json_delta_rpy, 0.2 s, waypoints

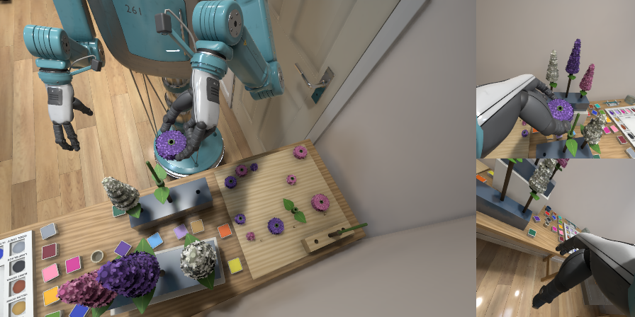R 416 -162 172, 0 0 -100, 100 0 0, 96, tips 15 -12 123, 21 106 124, 4 106 125. L 538 150 377, 40 -59 -71, -82 -57 1, 33, tips 15 -14 124, 15 -80 125, 6 -45 62. Base. Camera 751 249 761, -45 6 -89, -7 99 10

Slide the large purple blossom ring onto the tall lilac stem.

{"left": {"position": {"x": 10.9, "y": -16.9, "z": -1.0}, "rotation": {"roll": 0.0, "pitch": 0.0, "yaw": 0.1}, "grip": 0.19, "thumb": {"thumb_x": 0.6, "thumb_y": -12.1, "thumb_z": -1.6}, "index": {"index_x": 1.1, "index_y": 12.8, "index_z": -1.8}, "middle": {"middle_x": 0.0, "middle_y": 0.0, "middle_z": -0.1}}}
